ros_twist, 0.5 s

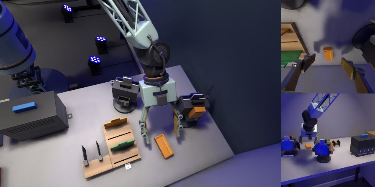R 697 -864 69, 0 -63 -78, 99 -13 11, 115. Camera 491 -982 714, 25 44 -86, 94 -34 10

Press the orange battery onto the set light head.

twist: {linear: {x: 0.001, y: 0.016, z: 0.003}, angular: {x: -0.15, y: 0.20, z: 0.42}}
gripper: {position: 0.070}
